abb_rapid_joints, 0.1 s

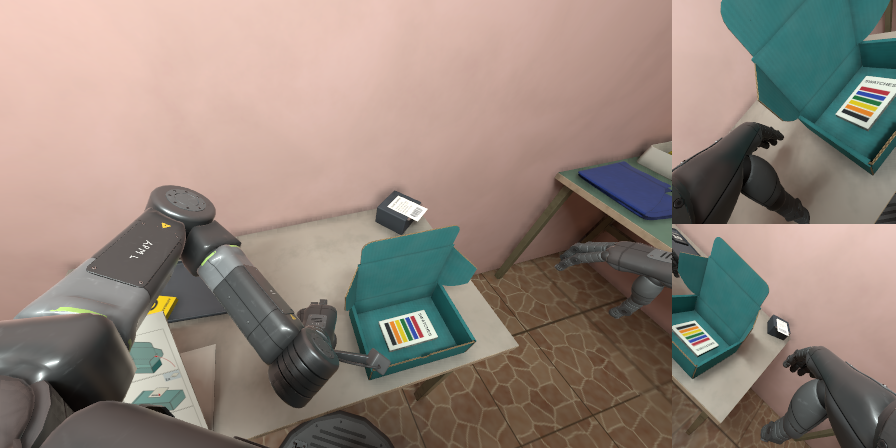R joints 19 80 -18 105 103 -53 -31, 428 -376 1051, 10 10 -99, 73 67 14, 88, tips 15 -5 124, 21 98 125, 4 99 125, -12 99 121, -28 99 105. L joints 73 25 -119 139 25 -105 130, 267 88 912, 0 0 -100, -98 -18 0, 96, tips 15 12 123, 21 -106 124, 4 -106 125, -13 -107 122, -28 -104 102. Torso joints 388. Base. Head 14 46. Camera 69 17 1482, 67 17 -72, 24 -97 0
T_ROB_R: MoveAbsJ [18.7,80.4,-18.1,104.7,103.2,-53.0,-31.5], vmax, fine, tool0;
T_ROB_R: g_MoveTo 88.2;
T_ROB_R: Set_thumb [15.0,-4.6,124.0];
T_ROB_R: Set_index [21.0,98.3,124.9];
T_ROB_R: Set_middle [3.9,98.9,124.9];
T_ROB_R: Set_ring [-12.1,99.4,121.3];
T_ROB_R: Set_little [-28.0,99.2,105.0];
T_ROB_L: MoveAbsJ [73.5,25.2,-118.8,138.7,24.7,-104.6,130.3], vmax, fine, tool0;
T_ROB_L: g_MoveTo 96.0;
T_ROB_L: Set_thumb [15.0,11.8,123.1];
T_ROB_L: Set_index [21.3,-105.6,124.2];
T_ROB_L: Set_middle [3.6,-105.6,125.3];
T_ROB_L: Set_ring [-12.6,-107.1,121.6];
T_ROB_L: Set_little [-27.6,-103.9,102.5];
Set_torso [388.2];
Set_base [0.0,0.0,0.0];
Set_head [14.0,45.9];

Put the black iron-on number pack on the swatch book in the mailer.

T_ROB_R: g_MoveTo 88.9;
T_ROB_R: Set_thumb [15.6,-5.0,124.5];
T_ROB_R: Set_index [21.3,98.8,125.0];
T_ROB_R: Set_ring [-12.2,100.0,121.4];
T_ROB_R: Set_little [-28.1,99.9,105.2];
T_ROB_L: MoveAbsJ [76.6,38.3,-122.9,138.7,19.3,-94.0,124.8], vmax, fine, tool0;
T_ROB_L: g_MoveTo 95.5;
T_ROB_L: Set_thumb [15.0,12.2,123.2];
T_ROB_L: Set_index [21.2,-105.3,124.2];
T_ROB_L: Set_middle [3.7,-105.9,125.2];
T_ROB_L: Set_little [-27.7,-104.7,102.3];
Set_base [-0.1,-0.3,0.0];
Set_head [13.9,45.8];
